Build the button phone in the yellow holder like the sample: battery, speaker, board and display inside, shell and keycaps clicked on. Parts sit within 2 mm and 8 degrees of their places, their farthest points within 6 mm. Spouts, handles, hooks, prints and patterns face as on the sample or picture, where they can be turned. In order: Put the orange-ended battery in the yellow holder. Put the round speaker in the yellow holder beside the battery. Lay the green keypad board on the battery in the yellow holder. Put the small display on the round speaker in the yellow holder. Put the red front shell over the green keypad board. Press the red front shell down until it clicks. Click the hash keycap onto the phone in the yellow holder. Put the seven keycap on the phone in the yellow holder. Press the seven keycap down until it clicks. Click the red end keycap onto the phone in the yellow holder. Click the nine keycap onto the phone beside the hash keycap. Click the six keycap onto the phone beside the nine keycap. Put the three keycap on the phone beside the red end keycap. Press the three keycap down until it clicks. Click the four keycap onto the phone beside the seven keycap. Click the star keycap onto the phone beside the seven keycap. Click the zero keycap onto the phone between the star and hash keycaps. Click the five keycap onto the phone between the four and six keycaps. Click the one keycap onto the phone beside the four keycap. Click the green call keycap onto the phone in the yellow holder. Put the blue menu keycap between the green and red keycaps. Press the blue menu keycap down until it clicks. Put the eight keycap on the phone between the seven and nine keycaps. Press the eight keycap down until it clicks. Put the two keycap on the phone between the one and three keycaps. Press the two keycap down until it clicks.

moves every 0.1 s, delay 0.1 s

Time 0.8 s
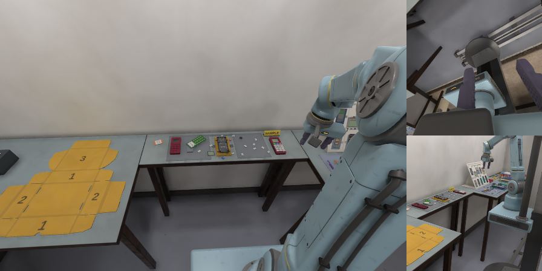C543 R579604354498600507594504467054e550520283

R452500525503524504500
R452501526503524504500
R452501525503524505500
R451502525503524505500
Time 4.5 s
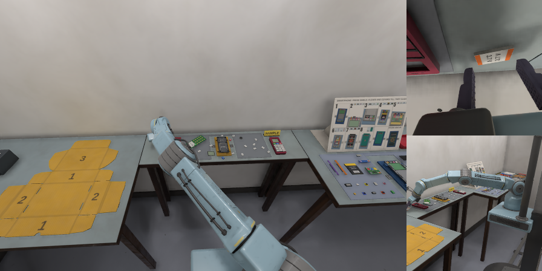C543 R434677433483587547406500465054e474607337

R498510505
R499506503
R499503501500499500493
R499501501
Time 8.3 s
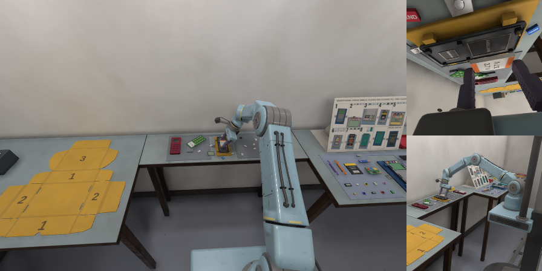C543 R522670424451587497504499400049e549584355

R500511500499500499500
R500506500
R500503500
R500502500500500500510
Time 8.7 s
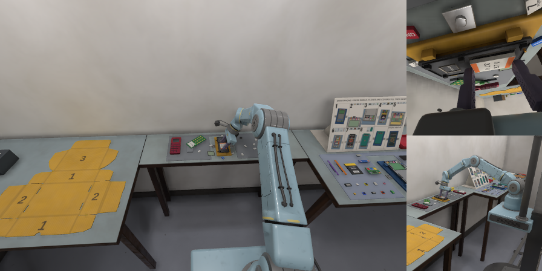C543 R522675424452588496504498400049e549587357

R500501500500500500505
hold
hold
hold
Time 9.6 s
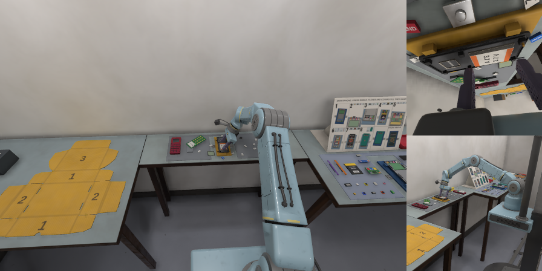C543 R522672424452588496504498400054e548586356

R501498492499500500500
R500500486498499500500
R500502484497498500500
R500504485
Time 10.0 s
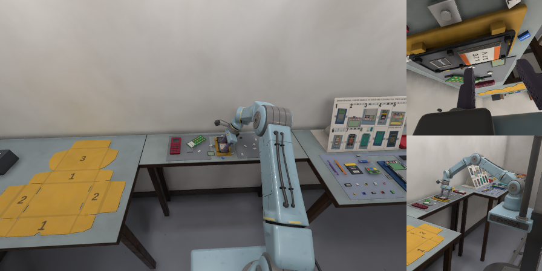C543 R522672420452588494505496400054e549583355

R500506490498499500500
R500506497e504503500
R500508500
R500509500
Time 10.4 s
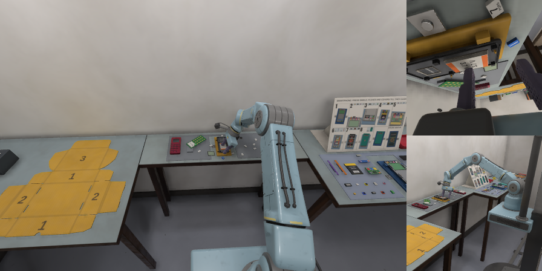C543 R522674417452587491507494400054e550582355

R500509500
R500511500
hold
hold
R502499500
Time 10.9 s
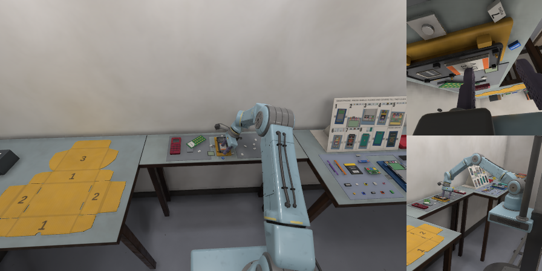C543 R522675417452587492507494400054e550583356

R504489502500500499470
R510482506503495497500
R516482511507489494500
R522490519512480490500
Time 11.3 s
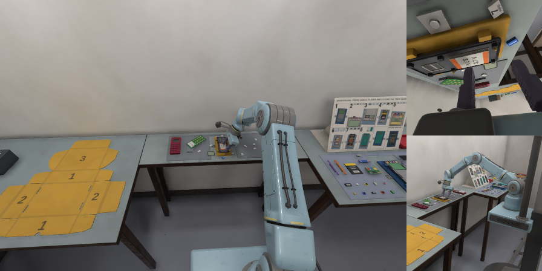C543 R525671418454588492509496401043e551581354

R528496525516471487500
R533501529516465483500
R534506531515463481500
R532510530512464481500
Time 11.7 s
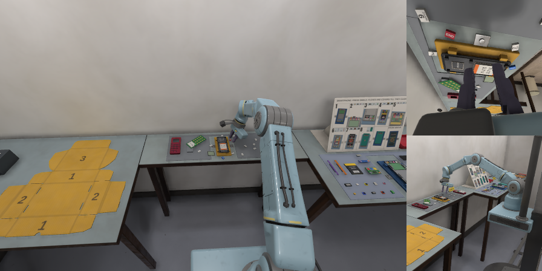C543 R536668428474597497548510413024e549584356

R530512528509467482500
R524511522506473486500
R515508515503482491500
R507504507501492495500
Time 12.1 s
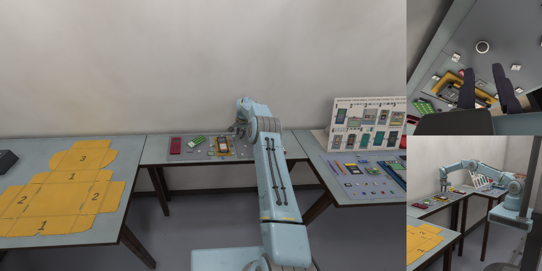C543 R549672439499600504585503447024e547597359

hold
hold
hold
R500509500
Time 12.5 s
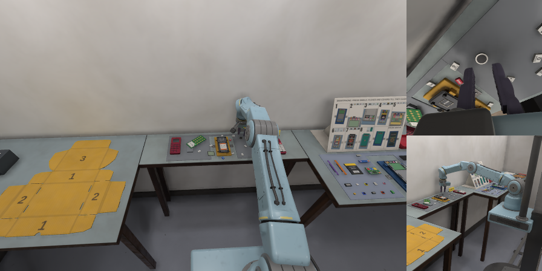C543 R551673441503600505589499454024e546600360

R501517499
R501517500
R500512500
R500506500
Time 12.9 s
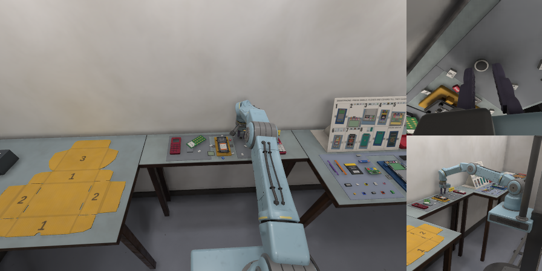C543 R551679441503600504588499453024e546603361

R500504500500500500493
R501502500
R501501499
hold
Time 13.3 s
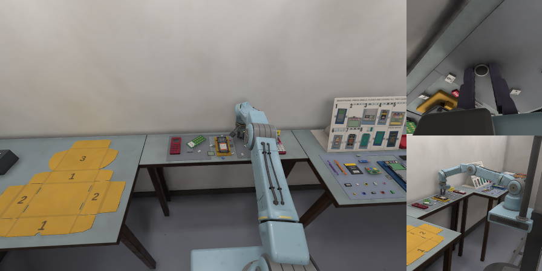C543 R551681441503600505588499453019e546605361

hold
R500500500500500500497
hold
hold
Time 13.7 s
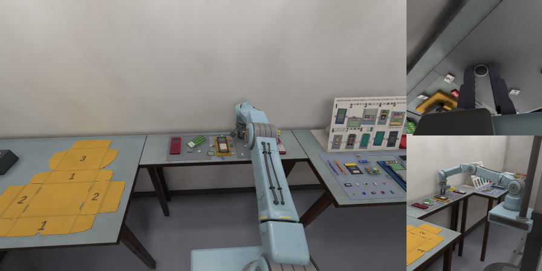C543 R551681441503600505588499453019e546604361

hold
R500493500
R499485499500499500500
R492480497500496500500
R481482495500491500500
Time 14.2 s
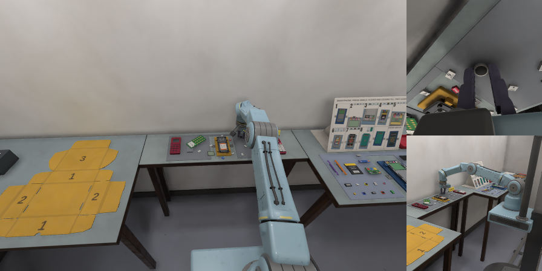C543 R551678440503600505589499454019e546602360

R466486491500484500500
R456490487500478500500
R450497485500475500500
R453503486500477500500
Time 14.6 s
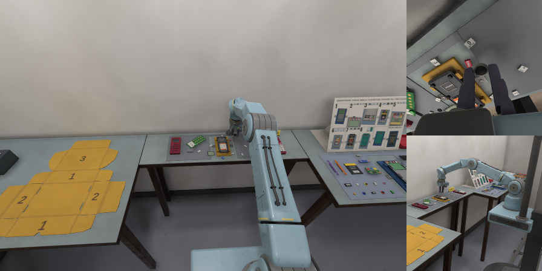C543 R538671437502600505597500475019e541591358

R463505489500482500500
R475503493500488500500
R489502497500494500500
hold
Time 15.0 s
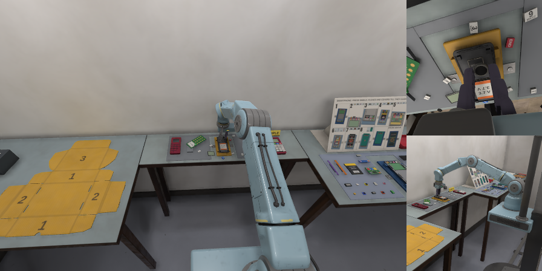C543 R522673432501600506600499502019e534586357

R500500500
hold
R500500500
R500504500
R500507499
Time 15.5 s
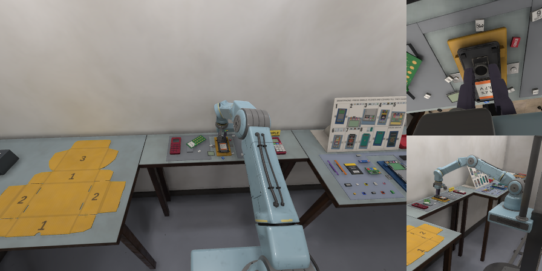C543 R521673432500600506600499504019e534586357

R500507499
R500505500
R500504500
R500503500499500500505
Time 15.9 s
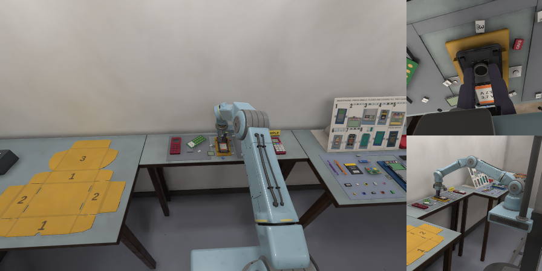C543 R521676432500600506600499504019e534588357

hold
hold
hold
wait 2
R500494500
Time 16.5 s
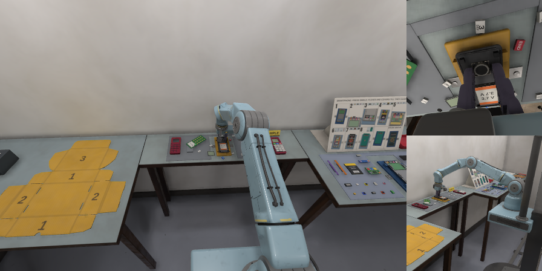C543 R521676432500600505600499504024e534589357

R499488499500499500494
R493485497500493499500
R484485495500485499500
R471488492499472499500
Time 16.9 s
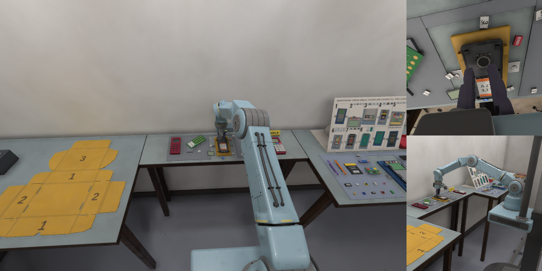C543 R518671431501600505599499512018e533586356

R462493489498462498500
R454498487498454498500
R453502486498453499500e486504500
R455504487498454500500
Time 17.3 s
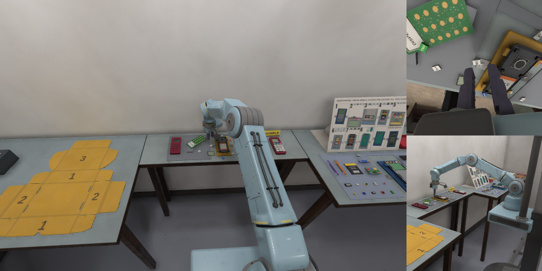C543 R502669426501600503576497565018e527583355

R457505488498457500500
R467505490499467500500
R480504494500479500500
R491501497500490500500
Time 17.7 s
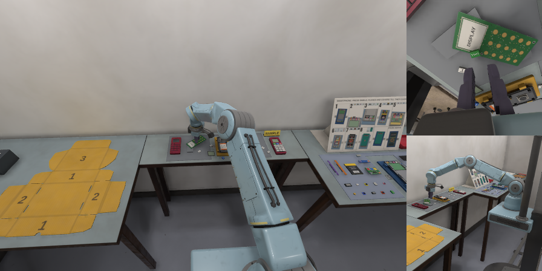C543 R485671421500600501530499595018e521587355

R497501499500497500500
hold
hold
R500508501
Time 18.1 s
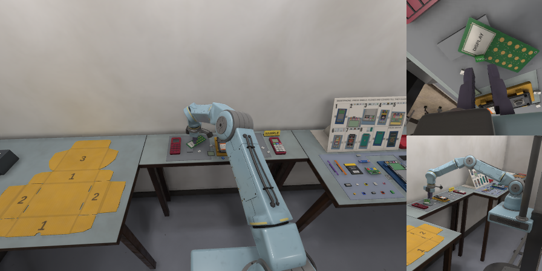C543 R484671421500600501524499597018e519587355

R500515501
R500516501499500500500
R500511500
R500507500
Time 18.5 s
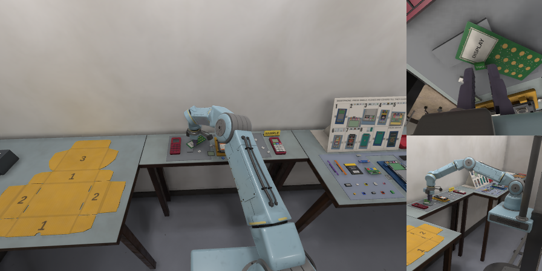C543 R484677421500600500524500597018e519591356

R500504500500500500494
R501502501
hold
R501500501500500500497
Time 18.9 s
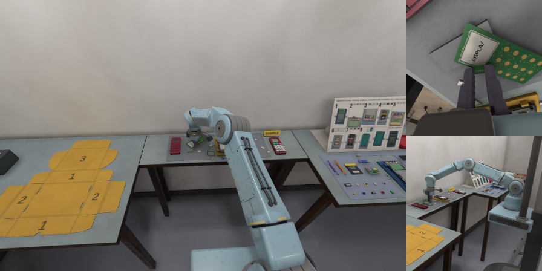C543 R484678421500600500524500597014e519592356

R500500501
hold
hold
R500497500
R501494500
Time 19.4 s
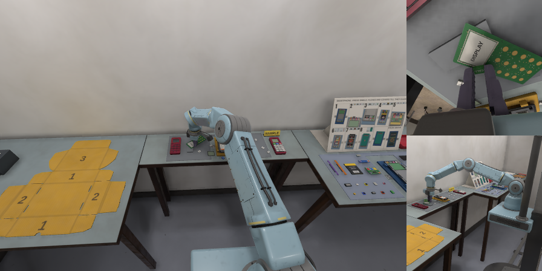C543 R484678422500600500524500597014e519592356

R504493500500496500500
R507494499500490500500
R514496497500481500500
R519499496500475500500
